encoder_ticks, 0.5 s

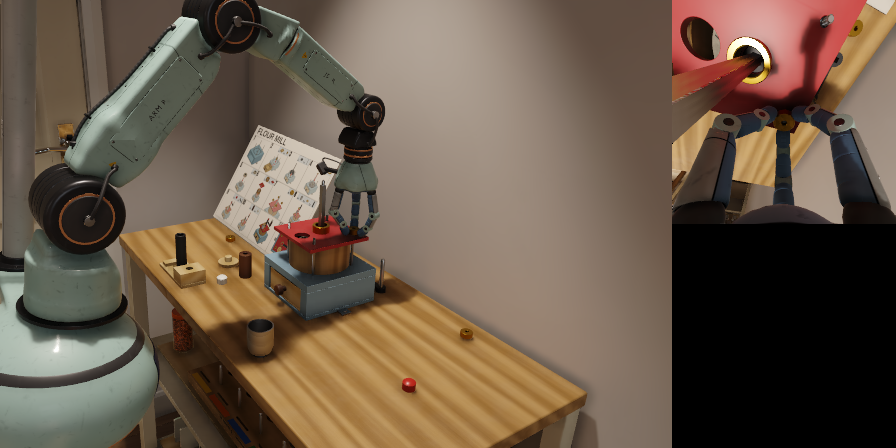R joints -2 28 90 0 54 11, 530 16 170, 0 0 -100, 99 -16 0, 22, tips 0 -18 147, 16 10 146, -18 9 147. Torso joints 283. Base. Camera -203 -941 641, 54 76 -36, 82 -57 5
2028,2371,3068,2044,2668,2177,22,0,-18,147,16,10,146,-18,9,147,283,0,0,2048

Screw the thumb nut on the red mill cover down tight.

2028,2373,3066,2044,2668,2186,5,0,-6,142,5,2,140,-5,3,140,283,0,0,2048
